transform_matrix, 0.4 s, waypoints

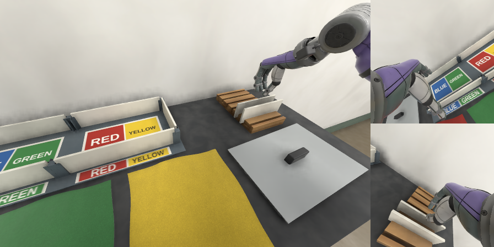R 530 -419 106, 8 0 -100, 100 1 8, 13, tips 16 32 124, 21 60 125, 4 61 125, -12 61 121. L 470 360 228, 0 0 -100, -100 0 0, 96, tips 15 12 123, 21 -106 124, 4 -106 125, -12 -107 122. Base. Head -20 41. Camera 211 -29 336, 71 -26 -66, -34 -94 0
right matrix: -0.012 0.997 0.078 0.530 1.000 0.012 0.002 -0.419 0.001 0.078 -0.997 0.106; gripper: 0.013; thumb: 0.016 0.032 0.124; index: 0.021 0.060 0.125; middle: 0.004 0.061 0.125; ring: -0.012 0.061 0.121
left matrix: 0.000 -1.000 0.000 0.470 -1.000 0.000 0.000 0.360 0.000 0.000 -1.000 0.228; gripper: 0.096; thumb: 0.015 0.012 0.123; index: 0.021 -0.106 0.124; middle: 0.004 -0.106 0.125; ring: -0.012 -0.107 0.122
base: 0.000 0.000 0.000
head: -0.350 0.721

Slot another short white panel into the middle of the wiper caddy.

right matrix: -0.012 0.996 0.085 0.533 1.000 0.012 -0.001 -0.415 -0.002 0.085 -0.996 0.065; gripper: 0.014
